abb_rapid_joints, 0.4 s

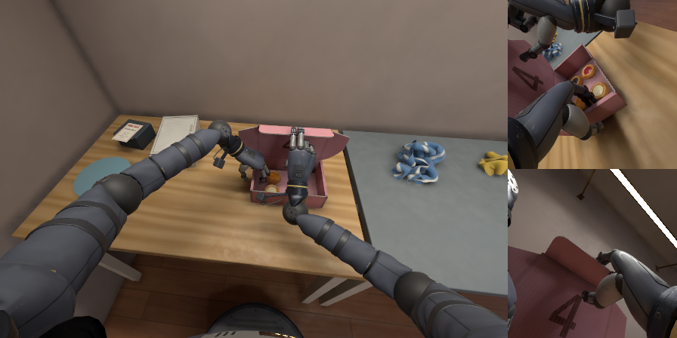R joints 24 22 -57 90 -98 -64 114, 611 -98 224, 100 -7 -6, 6 0 100, 50, tips 15 19 124, 24 85 124, 6 85 124, -10 41 61, -21 39 56. L joints 58 18 -65 61 90 -68 -64, 576 29 61, -1 0 -100, 8 100 0, 41, tips 15 -19 124, 24 -74 125, 6 -75 125, -10 -41 61, -22 -40 56. Torso joints 748. Base. Head 3 50. Camera 127 4 655, 64 3 -77, 5 -100 0
T_ROB_R: MoveAbsJ [24.5,22.1,-57.3,90.1,-97.7,-64.1,113.7], vmax, fine, tool0;
T_ROB_R: g_MoveTo 50.2;
T_ROB_R: Set_thumb [14.6,19.4,124.3];
T_ROB_R: Set_index [23.6,84.7,123.7];
T_ROB_R: Set_middle [5.6,84.5,123.6];
T_ROB_R: Set_ring [-9.9,40.9,61.1];
T_ROB_R: Set_little [-21.4,39.0,56.2];
T_ROB_L: MoveAbsJ [57.9,17.7,-65.2,61.2,90.1,-67.9,-64.1], vmax, fine, tool0;
T_ROB_L: g_MoveTo 40.6;
T_ROB_L: Set_thumb [15.1,-19.1,124.1];
T_ROB_L: Set_index [23.8,-74.5,125.3];
T_ROB_L: Set_middle [6.3,-75.1,125.3];
T_ROB_L: Set_ring [-9.7,-41.3,61.3];
T_ROB_L: Set_little [-21.8,-40.0,55.9];
Set_torso [748.0];
Set_base [0.0,0.0,0.0];
Set_head [3.0,50.1];

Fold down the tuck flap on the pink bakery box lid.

T_ROB_R: MoveAbsJ [24.5,22.0,-57.3,90.0,-97.6,-64.1,113.7], vmax, fine, tool0;
T_ROB_R: g_MoveTo 48.2;
T_ROB_R: Set_thumb [14.7,18.5,124.3];
T_ROB_R: Set_index [25.3,81.7,124.5];
T_ROB_R: Set_middle [8.6,80.3,124.5];
T_ROB_R: Set_ring [-9.9,41.0,63.8];
T_ROB_R: Set_little [-21.2,38.8,59.5];
T_ROB_L: MoveAbsJ [57.9,17.7,-65.2,61.0,90.2,-67.9,-64.2], vmax, fine, tool0;
T_ROB_L: g_MoveTo 41.0;
T_ROB_L: Set_thumb [15.3,-18.7,124.2];
T_ROB_L: Set_index [23.7,-74.7,125.2];
T_ROB_L: Set_middle [6.3,-75.3,125.2];
T_ROB_L: Set_ring [-9.7,-40.3,65.3];
T_ROB_L: Set_little [-21.2,-38.7,59.1];
Set_base [0.2,0.0,0.0];
